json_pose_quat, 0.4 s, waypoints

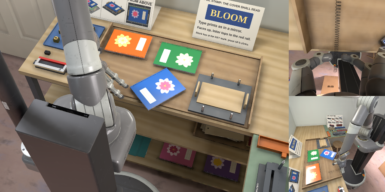R 397 177 34, 0 -3 -100, 0 -100 3, 24, tips 0 -25 158, 30 123 158, 0 22 160, -30 124 157. Base. Camera -464 -345 1303, 56 20 -81, 32 -95 -1
{"arm": {"position": [0.397, 0.177, 0.034], "rotation": [0.017, 1.000, 0.002, 0.002], "gripper": 0.024, "thumb": [0.000, -0.025, 0.158], "index": [0.030, 0.123, 0.158], "middle": [0.000, 0.022, 0.160], "ring": [-0.030, 0.124, 0.157]}, "base": [0.000, 0.000, 0.000]}

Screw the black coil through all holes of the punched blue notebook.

{"arm": {"position": [0.427, 0.176, 0.097], "rotation": [0.017, 1.000, 0.003, 0.001], "index": [0.030, 0.125, 0.156]}}
